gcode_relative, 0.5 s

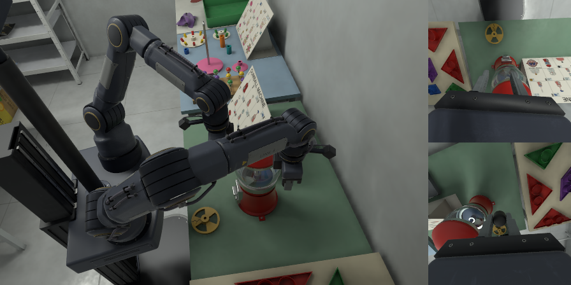R 556 -244 345, 0 0 -100, -37 -93 0, 28. L 402 -102 374, 0 0 -100, 28 96 0, 48. Base. Camera 299 -638 1050, 11 65 -75, 96 -27 -10

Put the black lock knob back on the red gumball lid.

T1 G91 G1 X-13.5 Y83.4 Z57.9 A0.1 B-0.1 C23.2 S0.0
T2 G91 G1 X-48.4 Y-6.4 Z-100.3 A-0.1 B0.0 C-13.3 S47.6
